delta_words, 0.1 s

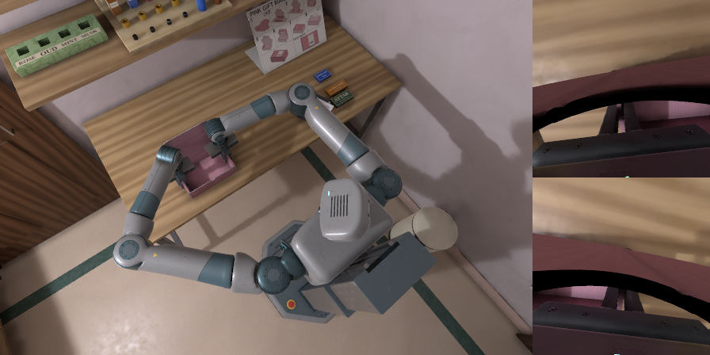R -163 1182 580, 5 100 4, 82 -6 57, 11. L -345 1180 453, -5 100 -3, 82 6 56, 11. Base. Camera 1205, 1 92 38, 100 -1 0

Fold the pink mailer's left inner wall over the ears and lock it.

R right 1 down 3 away 1 tipaway 1 tipright 1 close 4 L down 3 tipnear 1 tipleft 1 close 3 B500500500
